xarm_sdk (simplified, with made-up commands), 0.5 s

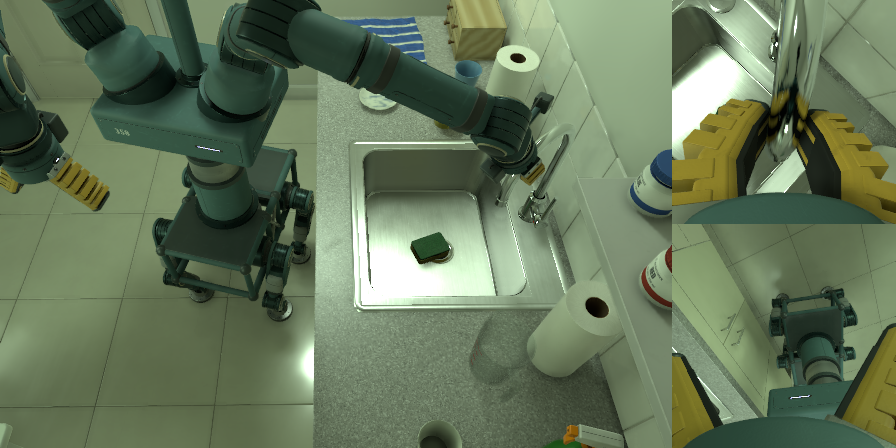R 546 83 1211, 0 0 -100, 0 -100 0, 87. L 224 735 1098, -44 37 -82, 63 77 0, 21. Camera 876 562 1769, -55 -14 -82, -24 97 0
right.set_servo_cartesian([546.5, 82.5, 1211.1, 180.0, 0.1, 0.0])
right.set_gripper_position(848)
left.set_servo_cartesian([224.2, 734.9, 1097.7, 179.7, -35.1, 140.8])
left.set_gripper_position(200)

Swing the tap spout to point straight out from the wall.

right.set_servo_cartesian([545.9, 82.4, 1211.5, 180.0, 0.0, 0.0])
left.set_servo_cartesian([181.2, 699.4, 1097.6, 179.7, -35.2, 120.8])
left.set_gripper_position(162)
